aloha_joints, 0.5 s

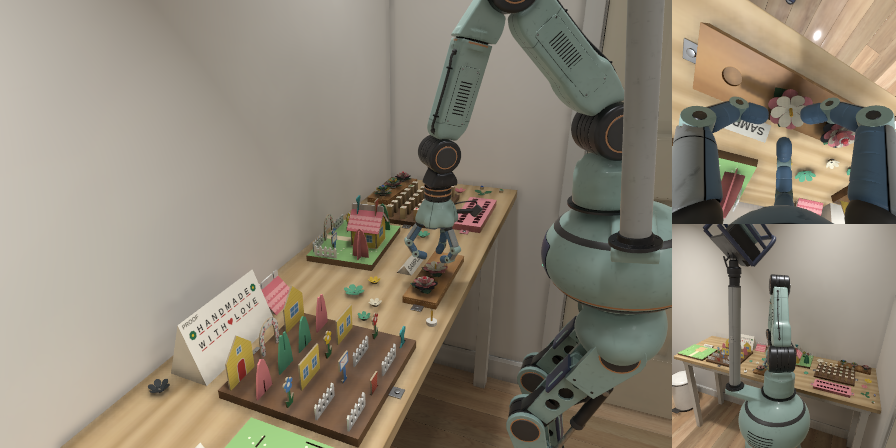R joints -29 28 131 -12 16 -47, 300 183 56, 0 1 -100, 4 100 1, 38, tips 0 -26 132, 23 14 132, -24 14 132. Torso joints 291. Base. Camera -3 1241 616, 43 -81 -39, -89 -45 -5
[-0.514, 0.480, 2.286, -0.203, 0.271, -0.823, 0.27, 0.000, -0.026, 0.132, 0.023, 0.014, 0.132, -0.024, 0.014, 0.132, 0.291, 0.000, 0.000, 0.000]

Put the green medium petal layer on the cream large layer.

[-0.268, 0.433, 2.274, -0.092, 0.317, -0.909, 0.27, 0.000, -0.026, 0.133, 0.023, 0.014, 0.133, -0.023, 0.014, 0.133, 0.291, 0.000, 0.000, 0.000]
